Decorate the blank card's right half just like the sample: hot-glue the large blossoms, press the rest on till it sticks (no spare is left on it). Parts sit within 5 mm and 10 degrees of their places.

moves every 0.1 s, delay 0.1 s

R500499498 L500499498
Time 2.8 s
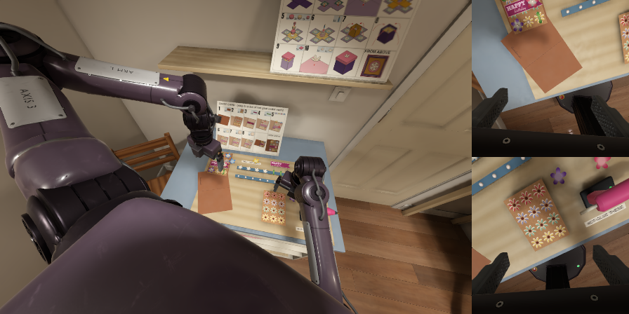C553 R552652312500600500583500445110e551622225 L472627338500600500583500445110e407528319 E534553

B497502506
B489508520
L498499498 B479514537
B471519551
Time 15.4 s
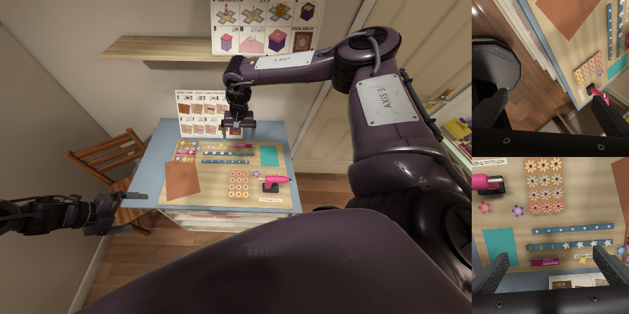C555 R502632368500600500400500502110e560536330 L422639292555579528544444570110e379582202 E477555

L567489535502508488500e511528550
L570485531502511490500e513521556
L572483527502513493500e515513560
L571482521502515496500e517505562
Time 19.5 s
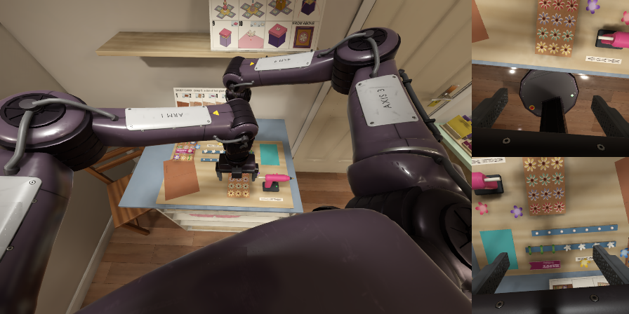C555 R501633367500600500400500502110e559535329 L500633317500600500600500498110e436540287 E477555

R499519498e497521501 L499520498e502520500
R500518498e497520500 L500518497e502520500
R500519498e497522500 L500519497e502522500
R500522498e497524501 L499522498e502524500
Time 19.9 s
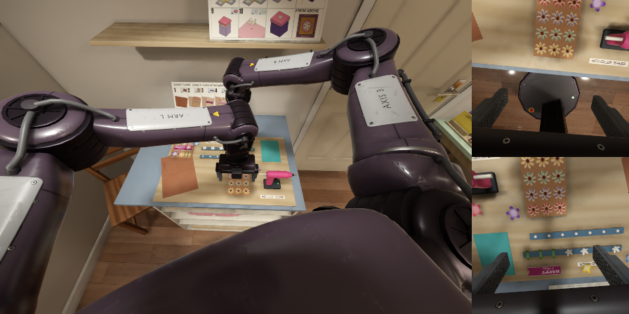C555 R501634367500600500400500502110e559535329 L500633317500600500600500498110e436540287 E477555

R500521499e497524501 L499522499e502523500
R500521499e497523501 L499521499e502523500
R499520498e497522501 L500520499e502522500
R499518498e497521501 L500519498e502521500
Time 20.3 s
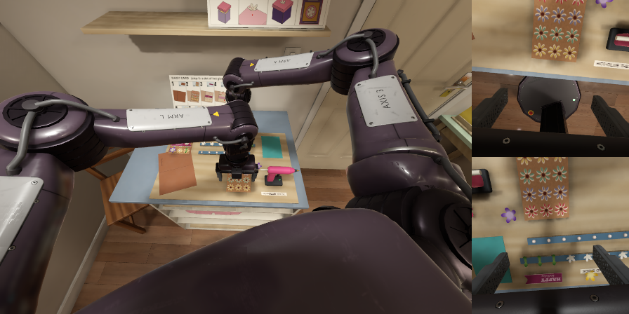C555 R501634368500600500400500502110e559536329 L500634317500600500600500498110e436540287 E477555

R499517498e497520500 L499518498e502520500
R500520498e497522501 L499520498e502522500
R500520498e497522501 L499519498e502521500
R500518499e497521501 L500518499e502520500
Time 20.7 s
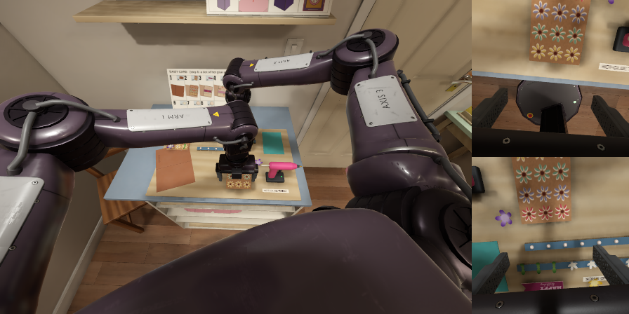C555 R501634367500600500400500502110e559537330 L500634317500600500600500498110e436541287 E477555

R500516499e497519500 L500517499e502520500
R500519499e497521500 L499520498e502522500
R499522498e497524501 L499522498e502523500
R499521498e497524501 L499521499e502522500
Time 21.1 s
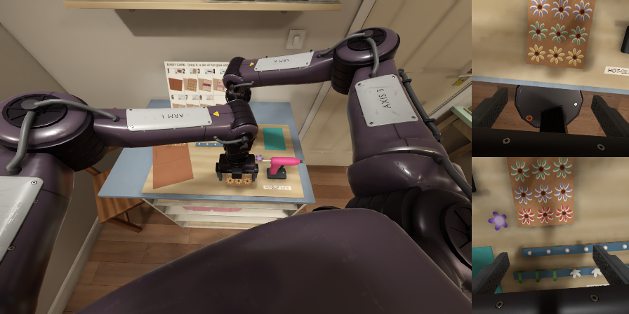C555 R501634368500600500400500502110e559535330 L500633317500600500600500498110e436540287 E477555

R500520499e497522501 L499520499e502522500
R500518499e498520500 L500518498e502521500
R500514498e498519500 L500515498e501519500
R499509498e498515500 L499509498e501514500
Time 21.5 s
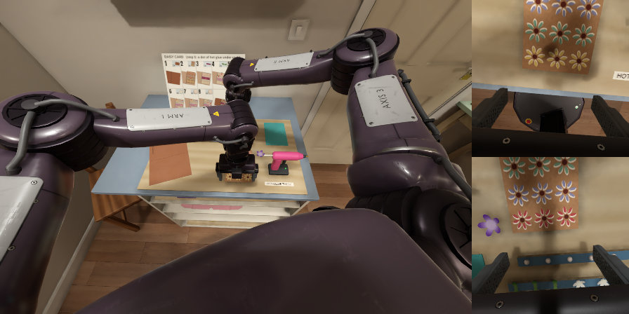C555 R501633368500600500400500502110e559536330 L500633317500600500600500498110e436540287 E477555

L499504499e501507500
Le501501500
R500500498
hold
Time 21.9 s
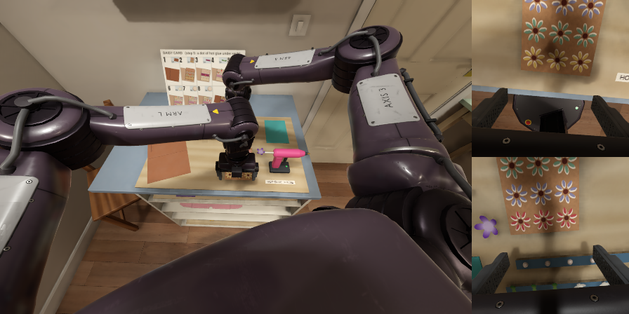C555 R501632368500600500400500502110e560536329 L500632317500600500600500498110e436540287 E477555

hold
hold
B501505493
B505517479
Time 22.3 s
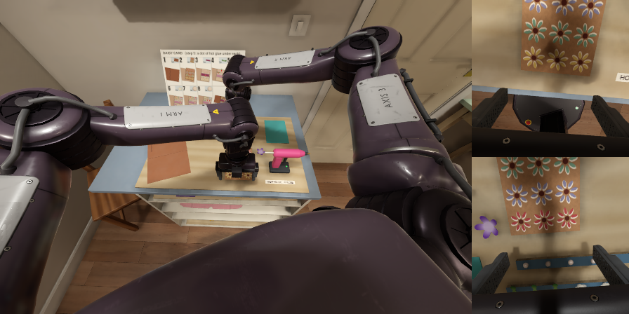C555 R501632367500600500400500502110e559536330 L500632317500600500600500498110e436540286 E477555

L498499498 B510532461
L496499498500500500500 B514543448
B517549441
B517549441
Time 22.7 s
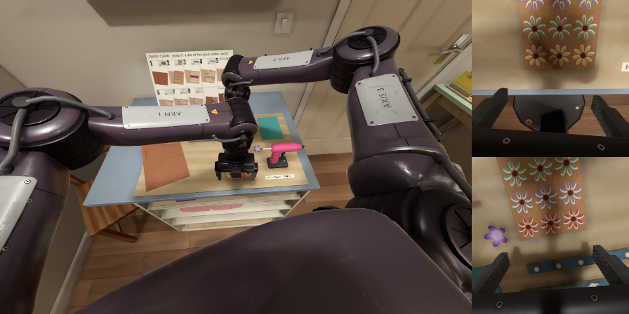C555 R500632367500600500400500502110e558536331 L499632317500600500600500498110e436540286 E477555

B515543446
B511533458
B507520474
R502499499
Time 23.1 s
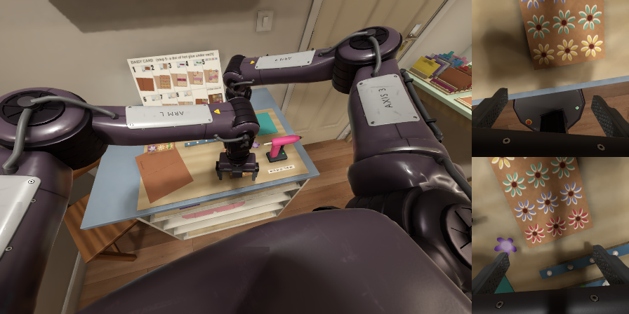C555 R502632368500600500400500502110e561536330 L500632317500600500600500498110e438540287 E477555

hold
hold
hold
hold
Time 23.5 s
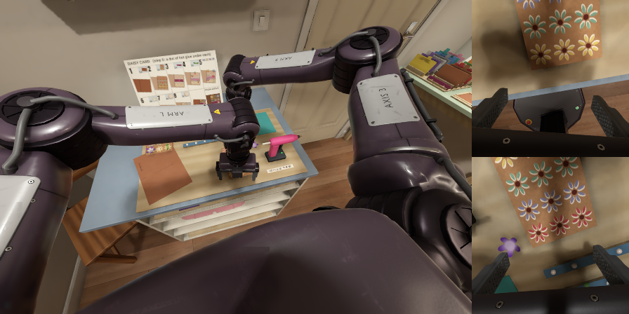C555 R501632368500600500400500502110e559536329 L500632317500600500600500498110e436540287 E477555

hold
hold
hold
hold
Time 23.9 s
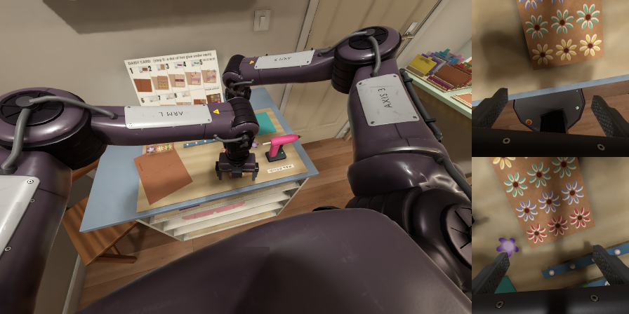C555 R501632368500600500400500502110e560536329 L500632317500600500600500498110e437540287 E477555

R501499493501507500470 L491499494500507500470
R501500486501514499500 L481499490500513500500
R501500483501516499500 L476499488500516500500
R501500484501517499500 L476500488500517500500
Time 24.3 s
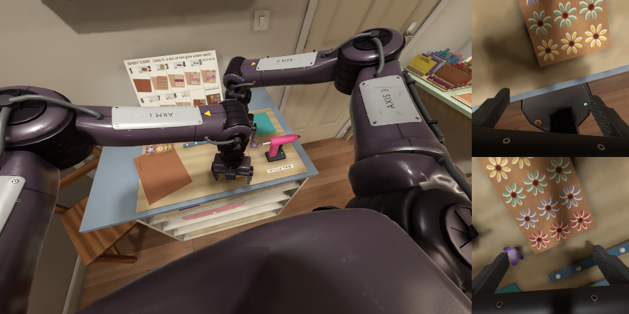C555 R502632363501600501402501518096e562537329 L493632314500600500598500482090e430538285 E477555

R502500484501517499500 L477500489501518500500
R503501484501517499500 L476500490500518500500
R503501484501517499500e502497499 L475500491500517500500e480492492
R503501484501517499500e499493499 L475500494500517500500e481491491
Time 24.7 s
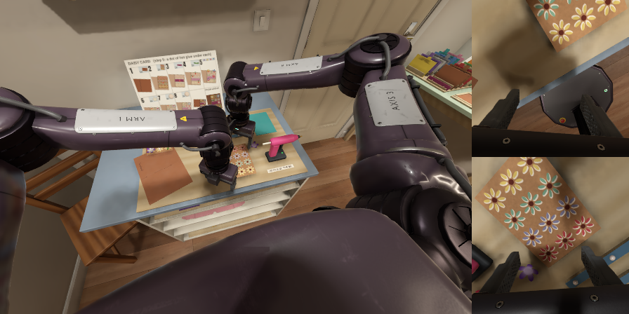C555 R503633357503600502410501544080e565537329 L483632310500600500590500456080e420535282 E477555

R504499485501517499500e501496499 L475500500500517500500e483493492
R505500485501517499500 L477501507500518499500e487495493
R507501486501517499500 L485501517501518499500
R510501488501517499500e503499499 L494502525502517498500
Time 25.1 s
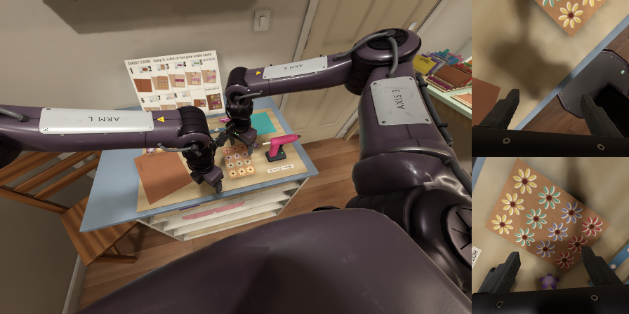C555 R506633351505600503425502566080e568537328 L474632314501600501574500433080e415532279 E477555

R512500491501516499500e503493498 L502502528502517498500
R513501493501516499500e504497498 L506502529502517498500
R514501495501517499500e507501498 L509501528502517498500
R515500499501517499500 L512501528502517497500
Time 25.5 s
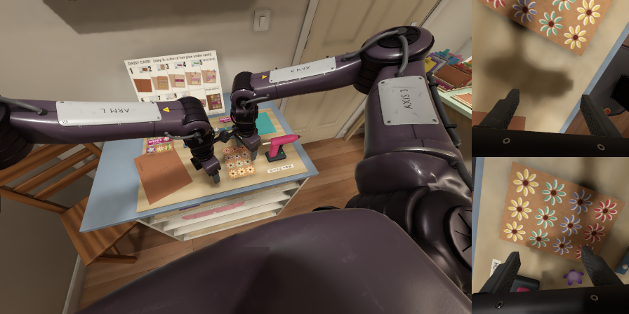C555 R510634348507600503441501581080e570535327 L475634325504600502557499418080e419532281 E477555

R515499502501517499500 L512501527502517497500
R514500503502517499500 L513501526502517498500
R513500504502516499500 L511501523502515498500
R511499504501514499500 L509500518502512498500
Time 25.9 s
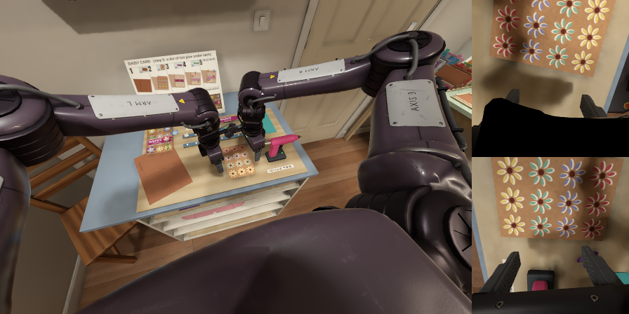C555 R518634350509600503467500595080e575537325 L481635339509600503531500405080e430534284 E477555

R506499502500508499500 L505499509501507499500
hold
hold
L499499499
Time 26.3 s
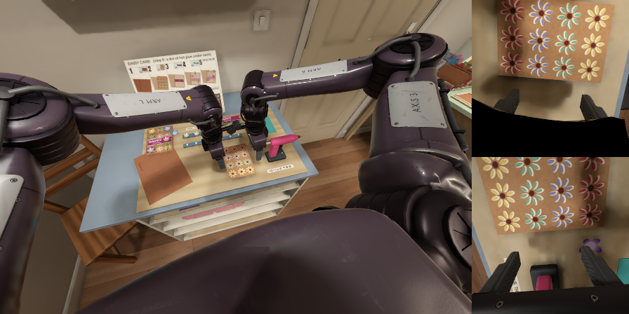C555 R519634351510599502474500597080e576537325 L483635341510599503525500403080e432535285 E477555

R500499499
hold
hold
R499499499
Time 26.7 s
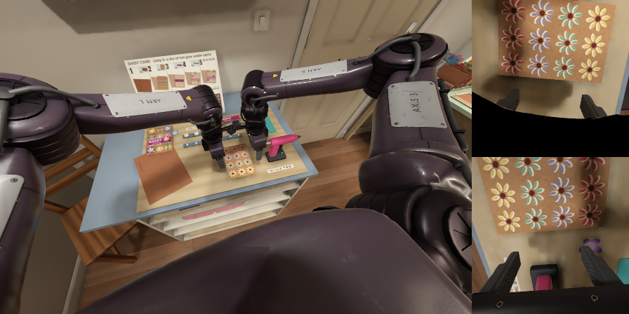C555 R519634351510599502474500597080e576537325 L483635341510599503525500403080e432535285 E477555

R498498499
hold
hold
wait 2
R500499498500501500500 Le497514502
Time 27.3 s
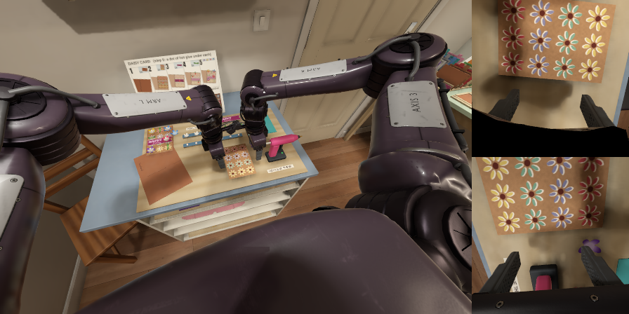C555 R519634351510599503474500597080e576537325 L483635341510599503525500403080e432535285 E477555

Le493525503
R499499499 Le492527502
L499500498e494525502
Le497525502
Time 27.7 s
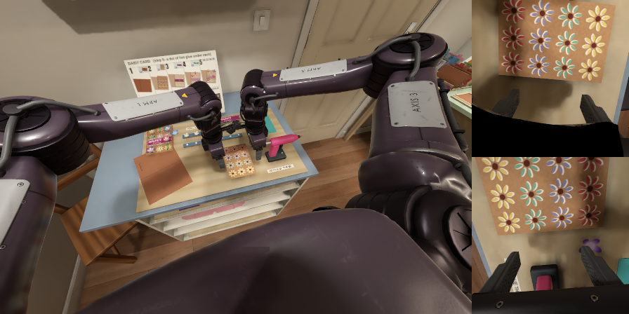C555 R519634351510599502475500597080e576537325 L483634341510599503525500403080e429542286 E477555

R500500499501500500464 L500500498500500500464e500523500
R500502498 L499502498e501515501
R500503499 L499503499e503507502
R500510499 L500510499
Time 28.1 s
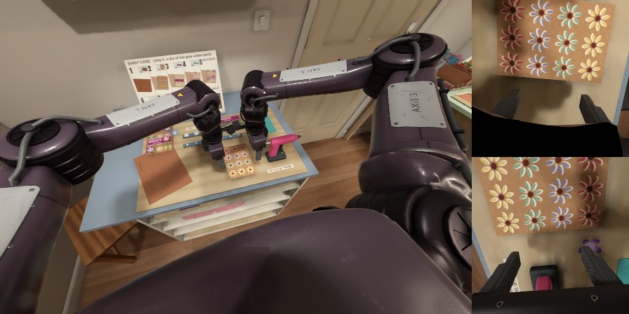C555 R519635351510599503475500597080e576537325 L483635341510599503525500403071e427551286 E477555

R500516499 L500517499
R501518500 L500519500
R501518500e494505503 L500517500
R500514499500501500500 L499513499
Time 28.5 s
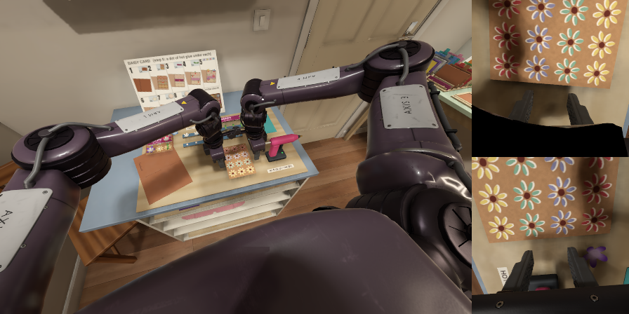C555 R519642351510599503475500597044e575540326 L483642342510599502525500403044e429555286 E477555

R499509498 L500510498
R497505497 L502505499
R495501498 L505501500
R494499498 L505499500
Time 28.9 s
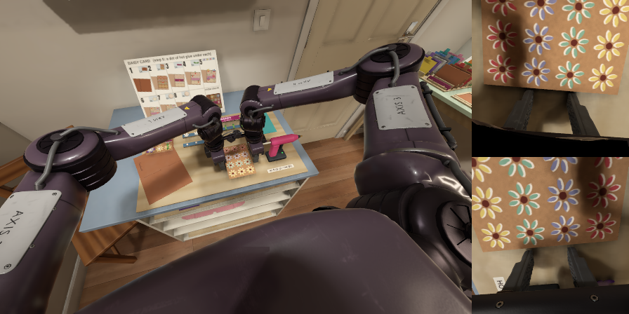C555 R518646351510599503476500597044e572541327 L484646342510599503525500403044e431557286 E477555

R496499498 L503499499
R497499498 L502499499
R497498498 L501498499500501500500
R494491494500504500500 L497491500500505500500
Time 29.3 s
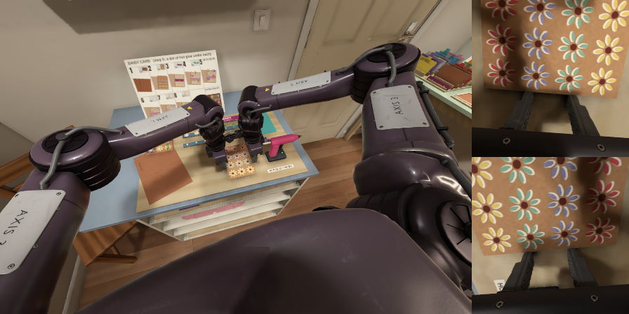C555 R518646351511599503476500597044e572541328 L484646342510600502525500403044e432557286 E477555

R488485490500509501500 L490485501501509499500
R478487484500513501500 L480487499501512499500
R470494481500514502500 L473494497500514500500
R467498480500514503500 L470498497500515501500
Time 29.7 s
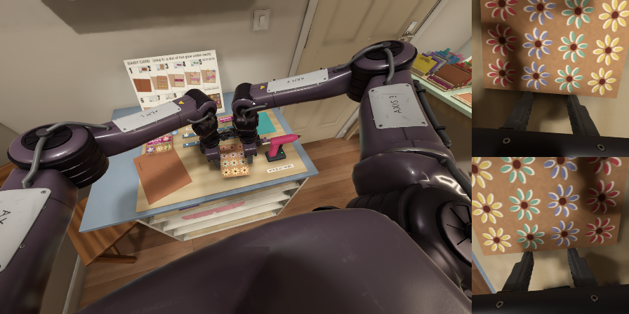C555 R512642346511599501490500600044e569541328 L478642343509600501511500401044e428554286 E477555

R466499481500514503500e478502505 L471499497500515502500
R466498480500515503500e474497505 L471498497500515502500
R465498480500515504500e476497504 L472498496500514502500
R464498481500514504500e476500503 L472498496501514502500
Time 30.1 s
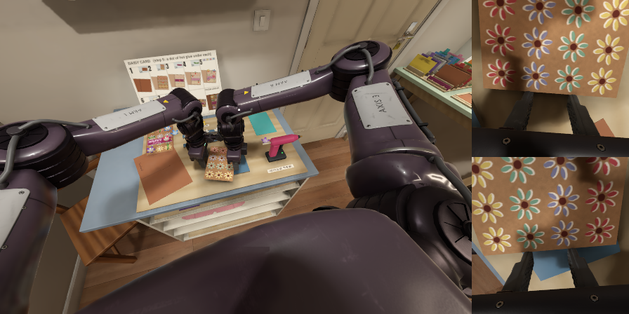C555 R496643337507600500515499599044e558542330 L463643342505600499486500401044e420551283 E477555

R464499481501514504500e475505502 L473499495501515502500
R463498481501515504500 L473498496501515502500
R463498481501515504500 L474499495500514502500
R463498482501514503500 L474498495500514501500
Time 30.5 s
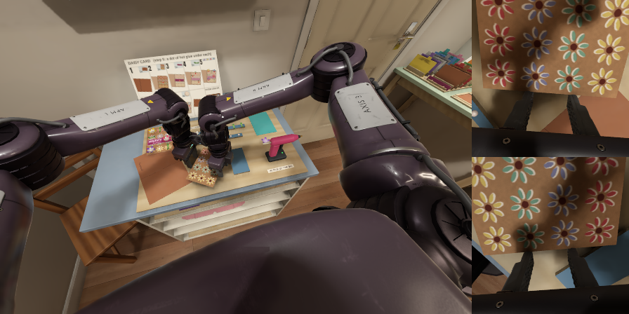C555 R484642330503600500533499594044e551542331 L451642341501600500467500406044e416548282 E477555

R462498482501514503500e468505498 L475498495501515500500
R462498482501515502500e463496495 L475499494501515500500
R461498483500515502500e462496493 L475499494500514500500
R461497484500515501500 L476499494500514499500
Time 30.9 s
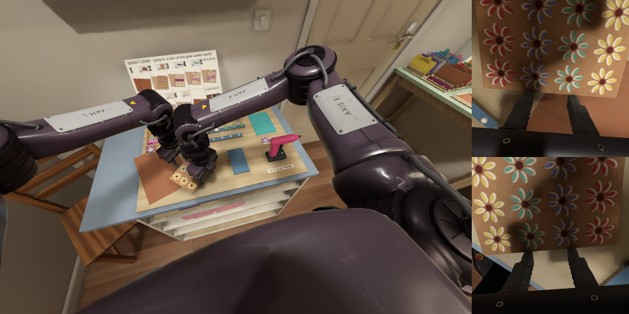C555 R467642321501600500555500583044e533543330 L438641340499600501445500416044e408544277 E477555

R461498484501515501500 L477500493499515499500
R461498484501515502500 L477499493499515499500
R461498485501515502500 L478499493499514499500e492494494
R461498486501514501500 L478499492500514500500e493492494
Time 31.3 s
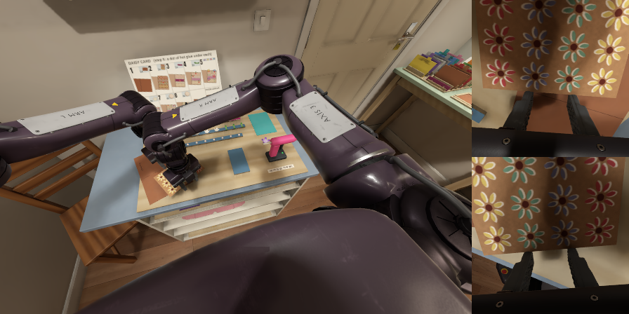C555 R451642314501600500572499569044e518547325 L427641338500600500428500430044e403542274 E477555

R462498487501514501500 L479499491500514500500e491496493
R467497489501512502500 L483499492499512499500e494498495
R475498493501509502500 L488500493499509499500e495501496
R487499498501505501500 L496500495499505499500e496506498
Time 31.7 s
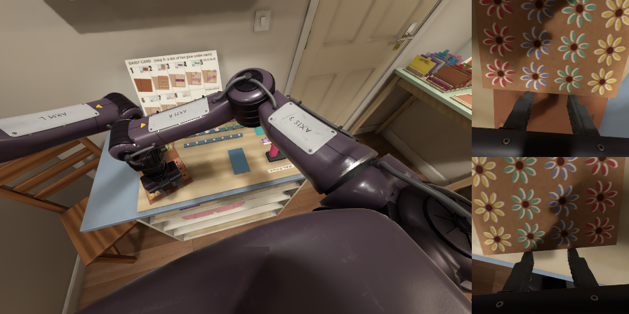C555 R438641309501600500582499557044e508549319 L419641337499600501418500443044e400539272 E477555

R495498501 Le499504500
R499498502501501502500
L504500496
hold
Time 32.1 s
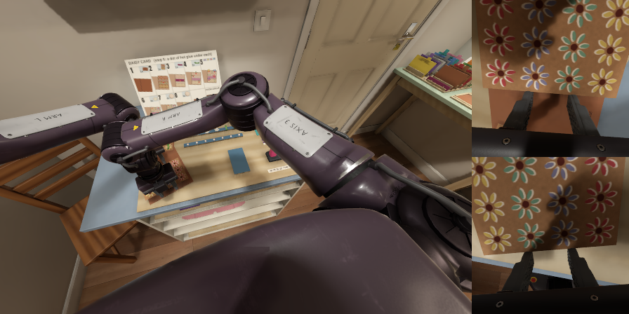C555 R436641308501600500584499554044e505550317 L417641336500600501416500445044e399540270 E477555

hold
R501504504501499501500 L504506497
R504514505 L507515497499499499500
R505516504501499501500 L508517497
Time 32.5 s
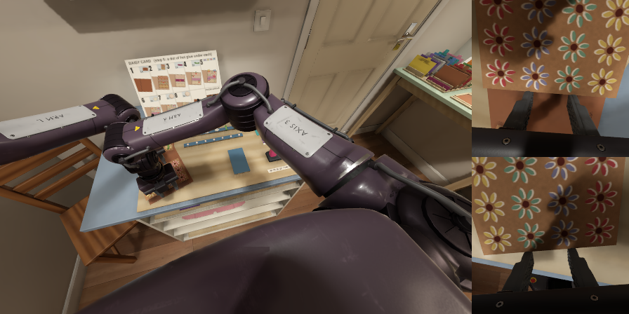C555 R437645308501600500584499555044e505551317 L418644337500600501417500445044e399542271 E477555

R503510504 L506511497499499500500
R500504503 L504505496
hold
R500500501 L503500497
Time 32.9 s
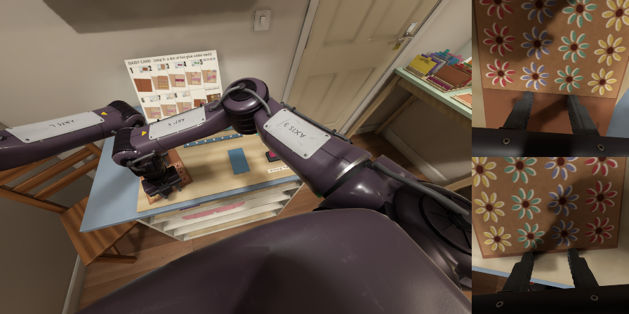C555 R437647308501600500583500555044e506553317 L418647337499600501417500444044e400544272 E477555

R501500500 L502501498499500499500
R502500498 L501500500
R503499497 L500499501
R503495496 L499496502
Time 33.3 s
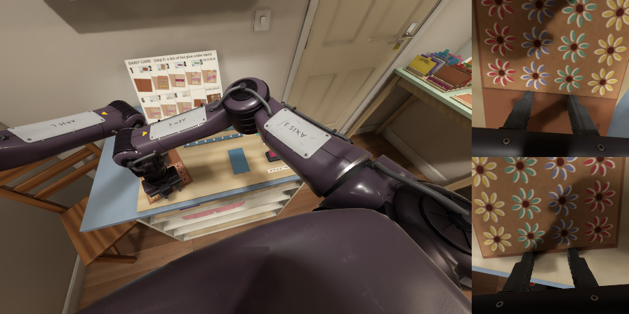C555 R438647308500600500583500555044e506553318 L418647337500600500417500444044e401544272 E477555

R503490498 L500490501
R502489499 L501488500
hold
hold
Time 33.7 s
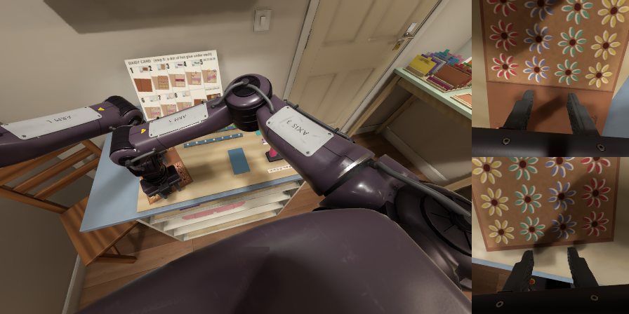C555 R438644307500600501583500555044e507551318 L418644338500600500417500444044e400543272 E477555

hold
hold
hold
R503499499 L502499499
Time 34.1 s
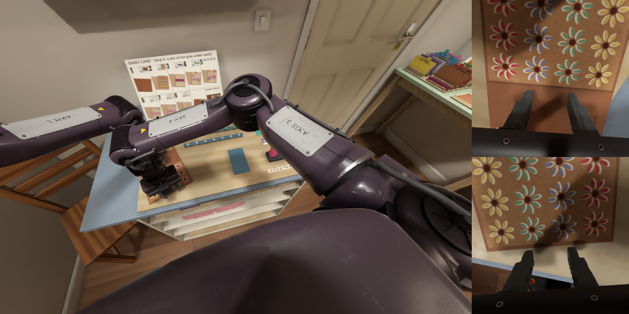C555 R438644307500600500583500555044e507551318 L418644338500600500417500444044e400543272 E477555

L502499500
L502499500
hold
hold
R512491503500496500500e509491506
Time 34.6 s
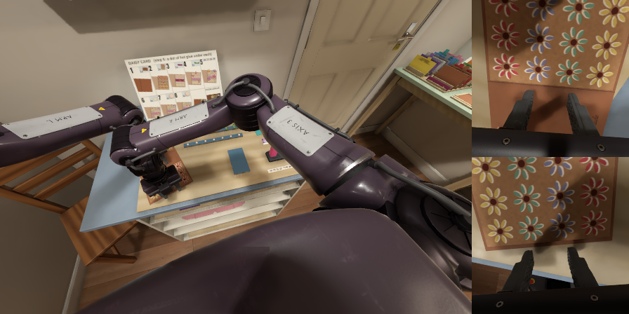C555 R439644307500600501583500555044e507551318 L418644338500600500417500444044e401543272 E477555

R524484507500491500500e520484512
R538485512500487500500e532476517
R549491514499485500500e541476518 L503498498
R554493516499485500500 L506495493
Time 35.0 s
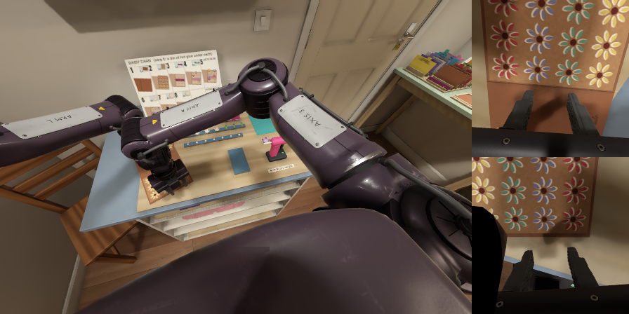C555 R451639312500600501574500567044e521542326 L418644338500600500417500444044e401543272 E477555

R554494516500485500500 L510493485
R553494516500485500500 L515494476
R553494515500485499500e549490506 L519498469
R553494515500485499500e547488501 L518502471
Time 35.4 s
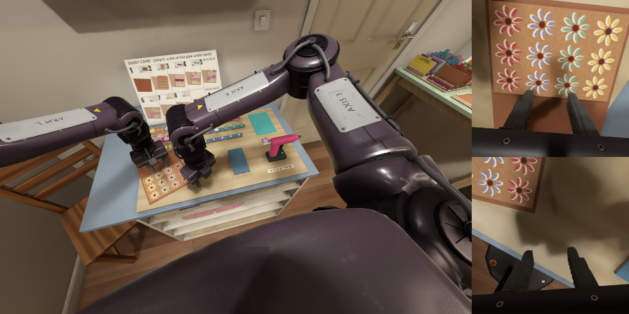C555 R474637319499600500556500583044e544537330 L423642330500600500417500444044e395541267 E477555

R552495516500484500500e548490497 L514505477
R552496516500484500500e550493494 L508508487
R550496515500486499500e549499492 L503510495
R540497512500489499500e539504492 L501509498
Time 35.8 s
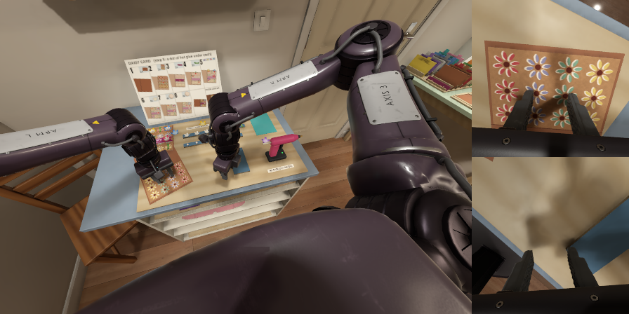C555 R497635326499600500535500594044e567534328 L428645322500600500417500444044e393542266 E477555

R528498508500492499500e526502493 L500507499
R514498504500496500500 L500504499
R504499500 L499505499
hold
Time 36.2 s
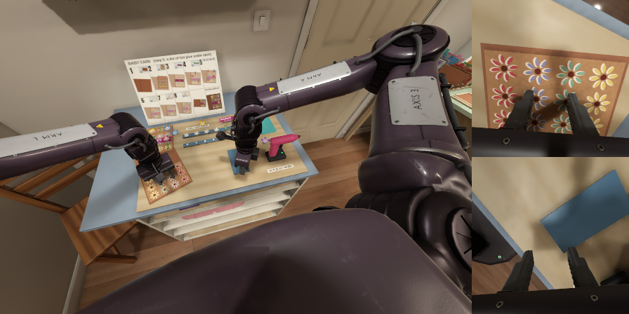C555 R507634330499600500526500597044e575535326 L428647323500600500417500444044e393543267 E477555

R499500500500500499500
hold
hold
hold
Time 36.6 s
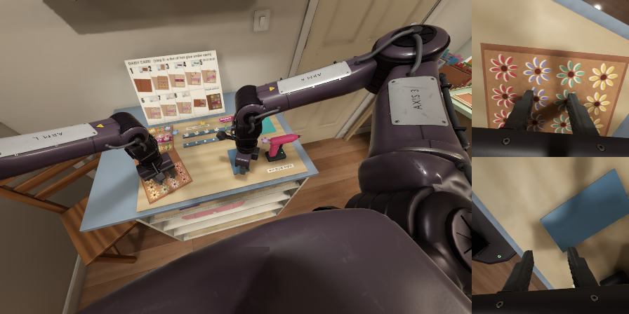C555 R507634330500600500526500597044e574534326 L428647323500600500417500444044e393543267 E477555

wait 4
R498499500
hold
hold
hold
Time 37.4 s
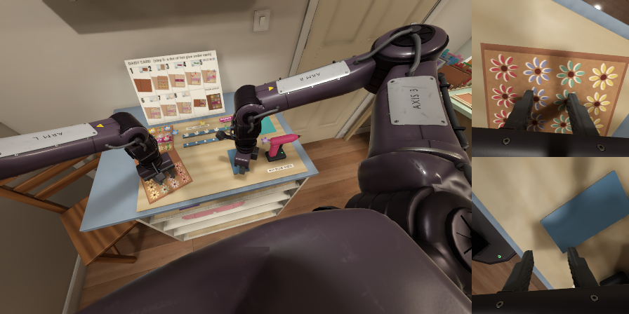C555 R506634330500600500526500597044e574534326 L428647323500600500417500444044e393543267 E477555

R500484500 L499498499
R500466500 L499491499
R500454499e505474491 L500484499
R500450497e503466488 L501482498
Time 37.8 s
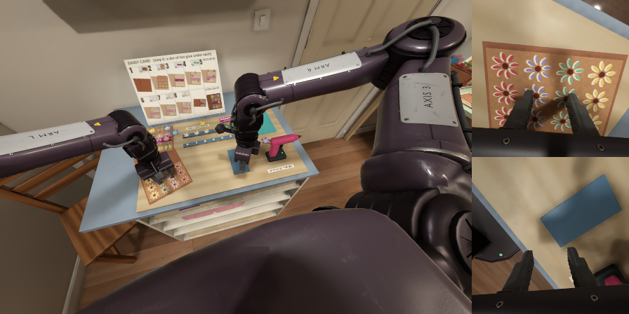C555 R507621330500600500526500597044e577528323 L428644322500600500417500444044e393541265 E477555

R500457497e501470488 L500484498
R500470498e499477490 L500488499
R500485500e498487495 L500493500
hold
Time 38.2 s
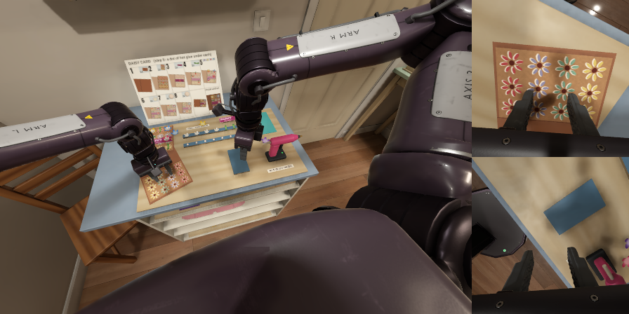C555 R507608330500600500526500597044e577518319 L428638323500600500417500444044e392539265 E477555

hold
hold
R500499498
hold
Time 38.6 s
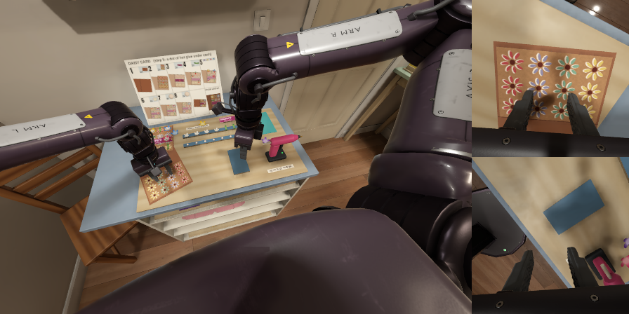C555 R507608330500600500526500597044e577518319 L428639322500600500417500444044e392539265 E477555

R500499498 L499500498
R500499498 L498500498
R500499498
hold
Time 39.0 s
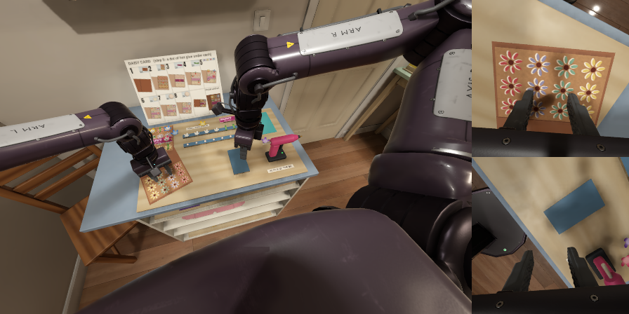C555 R507608330500600500526500597044e577518319 L428639322500600500417500444044e392539264 E477555

hold
B500500499
B500497490
B500491474
B500486457
